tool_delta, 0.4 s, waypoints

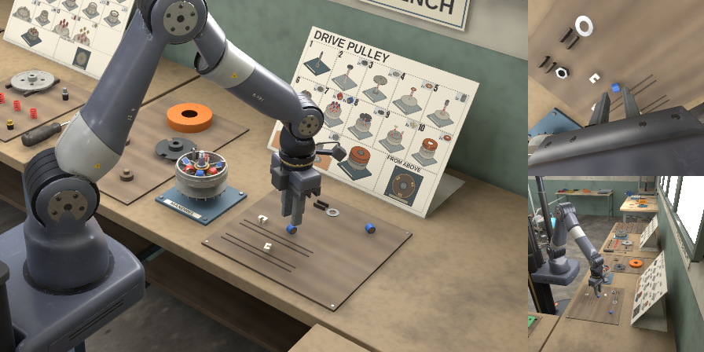R 101 955 1337, -1 100 0, 51 0 -86, 25. Base. Camera 1000, 3 54 84, 100 -5 0

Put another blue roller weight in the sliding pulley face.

R499501518500500497500 B500500500
